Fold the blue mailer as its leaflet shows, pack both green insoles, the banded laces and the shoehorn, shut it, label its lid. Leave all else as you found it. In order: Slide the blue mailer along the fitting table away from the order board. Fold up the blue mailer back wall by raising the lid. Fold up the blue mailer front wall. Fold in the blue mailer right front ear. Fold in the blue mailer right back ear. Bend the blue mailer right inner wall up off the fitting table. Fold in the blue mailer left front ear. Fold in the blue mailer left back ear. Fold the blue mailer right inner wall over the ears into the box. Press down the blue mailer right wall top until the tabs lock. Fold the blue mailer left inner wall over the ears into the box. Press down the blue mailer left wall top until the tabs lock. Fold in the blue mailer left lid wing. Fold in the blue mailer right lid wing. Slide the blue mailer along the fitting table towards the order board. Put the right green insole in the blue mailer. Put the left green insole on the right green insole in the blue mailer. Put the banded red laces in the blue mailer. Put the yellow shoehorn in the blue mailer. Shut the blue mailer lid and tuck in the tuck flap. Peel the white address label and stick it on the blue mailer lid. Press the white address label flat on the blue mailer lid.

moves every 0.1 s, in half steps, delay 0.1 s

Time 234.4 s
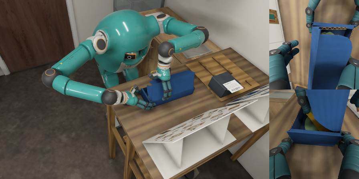C548 R531708421579547539549490413102t500440646i512561646m488559647e414677422 L547692420503597476456523587091t500561645i512454647m488454647e600646485

L481484542494500498500t500498501i500506500m500507500e508478514
Ri500483502m500486501 L480480540492500496500t500486501i500504500e506472516
L480476540492500496500t500483500i500505499m500505499
L480476538492500496500t500488500i500505500m500501500
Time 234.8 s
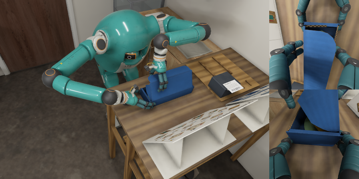C548 R531708422579547540550490414102t500439646i512560647m488558647e414677422 L543689429505596471457528586077t500558646i512464647m488464647e602642487

L482472532494500496500t500487500
Rt500517501m500487501 L486468526496500498500t500489500m500499500
L490462520t500488500i500499500
L494462510504500502500t500495499i500506499m500506499
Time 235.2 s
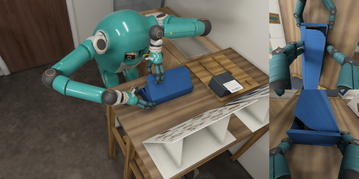C548 R531708422579547540550490414102t500439646i512560647m488558647e414677422 L540682436507594466457534584058t500541646i512467647m488465647e601637490

Rt500516501i500485501m500488501 L502464496510500506500t500484496i500515497m500518497
L508470486516500508500t500475492i500523494m500525494
L510476480518500510500t500497500i500499500m500501500
Rt500515502i500486502m500489501 L510482480518500508500t500509503i500489502m500490502
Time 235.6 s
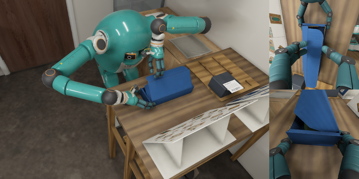C548 R531708422579547540550490414103t500439646i512560647m488558647e414677422 L540675436504596472456526586028t500524643i512480644m488479644e600635490

L506490488512500504500m500486504
Ri500487502m500490501 L502496496504500502500
L500500500
Rt500516501i500486501m500489501
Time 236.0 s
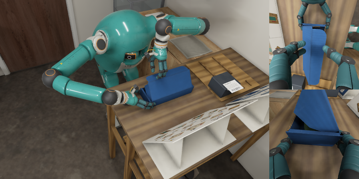C548 R531708422579547540550490414103t500439646i512560647m488558647e414677422 L541672434500598481455517588045t500532645i512470646m488470647e598635488

Rt500517501i500485501m500488501 L502504498m500499500
L506516490506502502500
L510530484512504506500
L508540490
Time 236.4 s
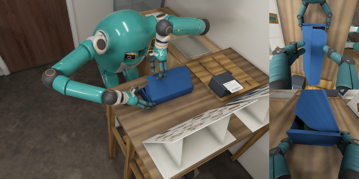C548 R531708422579547540550490414103t500439645i512560647m488558647e414677422 L541674433499598482456515588047t500532646i512469646m488469647e598636488

L502540502504500502500
Rt500515502i500486502m500489501 L500540504e510514500
L502542496t500499500
L504538490
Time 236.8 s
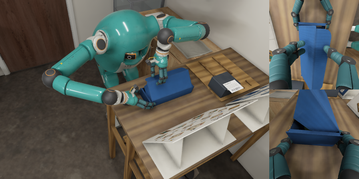C548 R531708422579547540550490414103t500439645i512560647m488558647e414677422 L542682432496599487456510589048t500534646i512469646m488469647e600641486

L506536486500500500500t500497500
Rt500516501i500484501m500487501 L510532480500500500500
Rt500517501i500482501m500486501 L510530480500500500500t500494500
Rt500517501i500481501m500484501 L506528488t500493499
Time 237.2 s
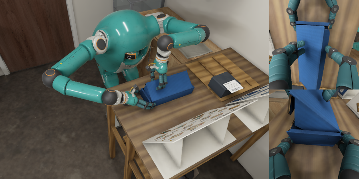C548 R531708421579547540550490414103t500440646i512561647m488559647e414677422 L543689430496599488457509590051t500537646i512469646m488469647e600645485

Ri500480502 L500526498t500491499
Rt500515501 L498520504t500489499
L496514508t500489499
L494512512498498500500t500491498i500504499m500506499
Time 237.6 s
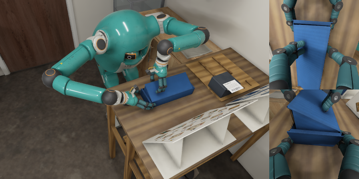C548 R531708421579547539549490413102t500441646i512562646m488559647e414677422 L543694430496599488457509590052t500537646i512469646m488468646e601647485

Rt500514501i500481502m500485501 L492512516t500493498i500505499m500509499
L488510524t500493498m500511499
Ri500484502m500486502 L484510534506500502500t500492498i500507499m500512499
Rt500515502i500487502m500489502 L479510542508500504500t500492498i500508499
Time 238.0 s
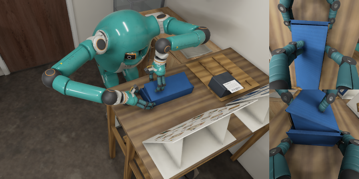C548 R531708422579547540550489414102t500439645i512559647m488558647e414677422 L541694433497599486456512589052t500534645i512468646m488464647e602647486

Rt500515502i500490501m500493501 L477512544510500506500t500494499i500509499m500514498e504502502
Rt500514502i500491501 L482516532514500508500t500504501i500496501m500505500e502504500
L490524520516500508500t500505502e502516496
L494520510512500506500m500504500
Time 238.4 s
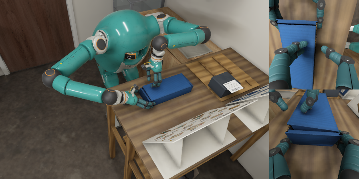C548 R531708422579547540550489414103t500437645i512559647m488557647e414677422 L538695441494599491456506590039t500527644i512475645m488466646e603647486

L498512506
Lm500507500
Lm500508500
Lm500508500
Lm500509500
Rt500511502i500493501m500495501 L498502502t500495500i500504500m500507500
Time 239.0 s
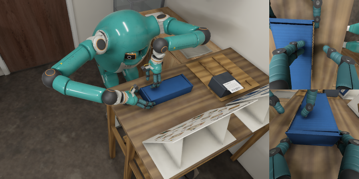C548 R531708422579547540551489414103t500437645i512559647m488557647e414677422 L537697442493600495456502590048t500532646i512469646m488466646e603649486

Rt500504500i500498500m500498500 L500484502t500488500i500512500m500512500
Rt500499500i500501500m500501500 L506462500500498500500t500488500m500512500
Rt500498500i500502500m500502500 L530440496494486496500t500496499i500502500m500503500
Rt500496500i500503500m500503500 L558434491488474492500t500488496i500509498m500510498
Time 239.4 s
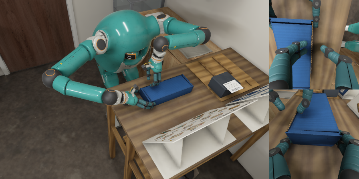C548 R531708422579547540550489414105t500436645i512560647m488558647e414677422 L538694442493600495456501590029t500523646i512477647m488477647e603647486

R500500502t500496500i500504500m500504500 L586448485480462488500t500498500i500501500m500501500
R500500504t500493500i500508500m500509500 L604468483476454482500t500488497i500510498m500509498
R498498504m500509499 L612480481476450478500t500503502i500500501m500500501
R494498500t500497500 L614484481476448476500t500495499i500505499m500505499e529476542
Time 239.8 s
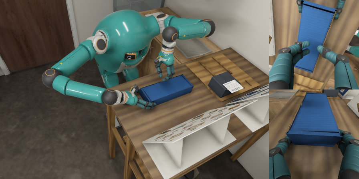C548 R531708422579547540550490414116t500431645i512565647m488563647e414677422 L555683439505598481435517574017t500516644i512482646m488482646e610640495

R476498490 L614488479478448474500t500506502i500498501m500498501e518476534
R458494479t500501501e474470518 L612492479482448472500i500498501
R440484469m500501500e466460526 L612496477484448470500
R432474465e462468530 L614500477486448468500
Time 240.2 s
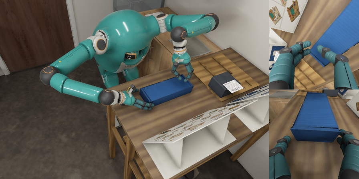C548 R526707420579547540550490414124t500428645i512570647m488569646e411674424 L580680434531591473418540540017t500517645i512483646m488483646e614635502

R438472469e470482526 L614506477492450466500e486490492
R454474477e478490520 L612506475494450466500e476490482
R474484486e488500510 L614514475498448466500e470500470
Re496508502 L612514475500450466500e461506458
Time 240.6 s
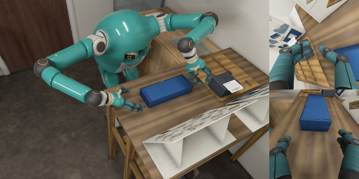C548 R513701414579547540550490414124t500429646i512570647m488570646e404669430 L605681430560578485422562505020t500519645i512482647m488482646e612634500

L610518475502452468500e457520449
R500502500e500514500 L600520475504456470500e455540443
L580518481504464476500
L554512485504476482500
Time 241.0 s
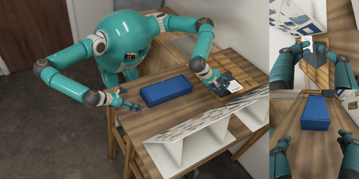C548 R512700413579547540550490414124t500429646i512570647m488570646e404670430 L629684425578562511441578481020t500519645i512482647m488482646e603638490

L528506492502488490500
L508504498
L500500500500500500500
hold
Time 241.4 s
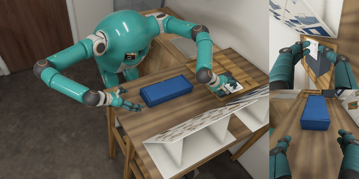C548 R512701413578547540550490414124t500429646i512570647m488570646e404671430 L637685424581555522450583476020t500519645i512482647m488482646e599644485

hold
hold
hold
L502516502502500494500
L506530506506502488500
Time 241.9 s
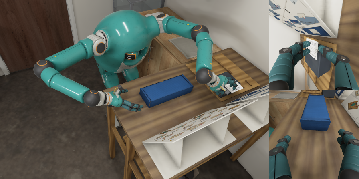C548 R512701413578547540550490414124t500429646i512570647m488570646e404671430 L637685424581555522450583476020t500519645i512482647m488482646e599644485

L510536510508502488500
L516530512506500490500
L522518512502500494500
L526508514
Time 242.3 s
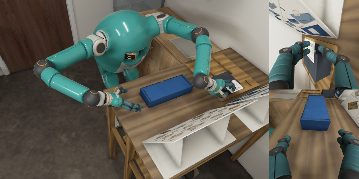C548 R512701413579547540550490414124t500429646i512570647m488570646e404671430 L639691425585547523457588480020t500519645i512482647m488482646e600648484

L528502514
L524502512500500500500
L514500506
hold
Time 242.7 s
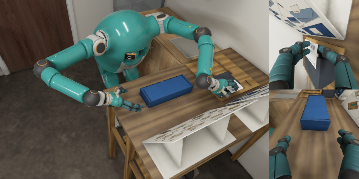C548 R512701413579547540550490414124t500429646i512570647m488570646e404671430 L645692428586546523458588480020t500519645i512482647m488482646e604648487

hold
L500500500
Rt500504500i500496500m500495500 Lt500496500i500505500m500504500
R500496500t500505500i500495500 Lt500495500
R500492500i500495500m500495500e500510498 L500498500t500495500i500506500m500505500
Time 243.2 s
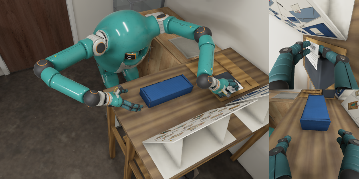C548 R512701413578547540550490414119t500431646i512568647m488567647e404671430 L645692428586546523458588480017t500518645i512484647m488484646e605648487

R500490498t500503500i500495500m500495500e500512500 Lt500495500i500506500m500505500
R498492498t500502500i500495500m500495500e502512498 Lt500495500i500506500m500505500
R498488500t500502500i500496500m500495500e500508500 Lt500495500i500506500m500505500e496496498
R500486500t500503500i500496500m500495500e502508498 Lt500495500i500506500m500505500
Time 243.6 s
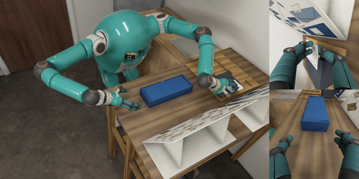C548 R512699413579547540550490414109t500435646i512561647m488561647e403673430 L645692428586546523458588480005t500512646i512490647m488489647e605648487

R500484500t500503500i500495500m500495500e500504500 Lt500499500m500505500
R500482500t500503499m500495500e502508498 Lt500499499i500502499m500502500
R500480500t500503499i500495500m500495500e502506498 Lt500495498i500504498m500502499
R500482500498498500500t500504500i500495500m500495500e502506498 L500500502t500491496i500506497m500504498
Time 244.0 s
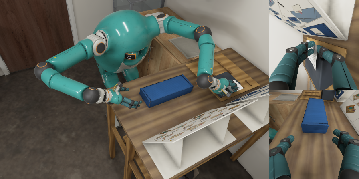C548 R512695413579547540550490414100t500439646i512557647m488556647e404674430 L645692428586546523458588480000t500511646i512494647m488493647e604647487

R502476500496498502500t500504500i500495500m500495500e504504496 L500488502t500490496i500507497m500506497
R502478502496498504500t500504500i500495500m500495500e510498492 L500482504t500491496m500508496
R506478504494496504500t500504500i500495500m500495500e512494490 L500478506t500493497m500507497
R508474504492496506500t500504500i500495500m500495500 L500468508
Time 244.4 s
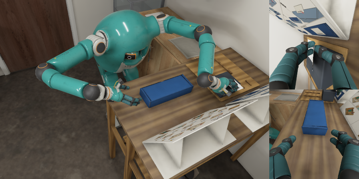C548 R512690413577550540551489415090t500443645i512551647m488550646e405675429 L646689429586546523458588480000t500508645i512495646m488493646e604646488

R510480508490494508500t500504500i500495500m500495500 L500464510500500502500t500493497
R512484506488494508500t500505500i500495500m500495500 L504452508498500506500
R514488506488494508500t500505500i500495500m500495500 L500440510494506510500t500492497
R514490506488494508500t500505500i500495500m500495500 L490436512494514514500i500507497
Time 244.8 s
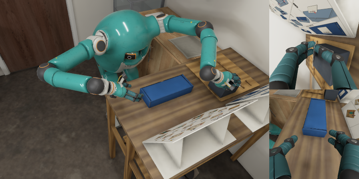C548 R515686414573557539555485418079t500448645i512545647m488544646e408672426 L646681430584549522455587479000t500508645i512495646m488494646e605641490

R512494508488494508500t500504500i500495500m500495500 L470454512496532510500m500507497e529446560
R510496506490494508500t500504500i500495500m500495500 L450482511498550504500e537452572
R512496506490494506500t500504500i500495500m500495500 L436494513500564502500t500491496e545462581
R514496506490494506500t500504500i500495500m500495500 L430498515500572500500i500508497e547474583
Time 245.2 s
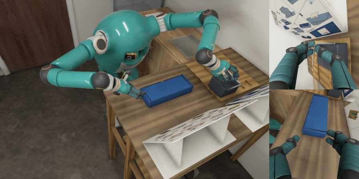C548 R517685415567564537560482422069t500453645i512540647m488539646e413672423 L638673432584554496446584492000t500507645i512495646m488493646e612631502

R514496508490494508500t500505500i500495500m500495500 L426500515500576500500m500508497e547482589
R512496508488494510500t500505500i500495500m500495500 L424504515500578500500e551502589
R514496508488494508500t500505500i500495500m500495500 L426504515502578500500e553524585
R514494508488494508500t500505500i500495500m500495500 L428502513502580500500e549528589
